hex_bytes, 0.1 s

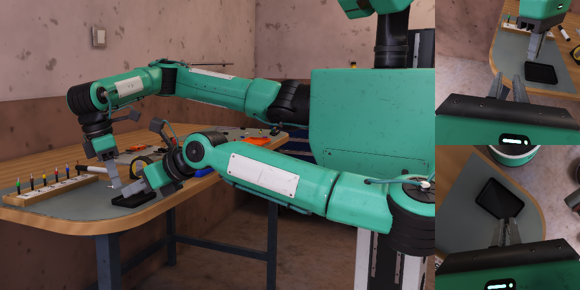R -244 280 959, 25 97 6, 36 -3 -93, 9. L -183 266 851, -77 50 39, 45 0 89, 22. Camera 1179, 0 19 98, 100 0 0

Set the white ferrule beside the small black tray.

80989A85174785F9F5F19800800800800800800CDC
